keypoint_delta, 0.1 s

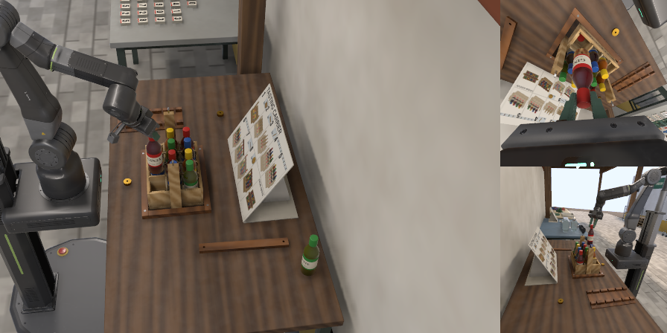R -259 1185 1304, 28 88 39, -82 0 58, 25. Base. Camera 1500, 3 71 70, 100 -4 0

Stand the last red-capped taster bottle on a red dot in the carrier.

R501535499479500514519500485 B500500500
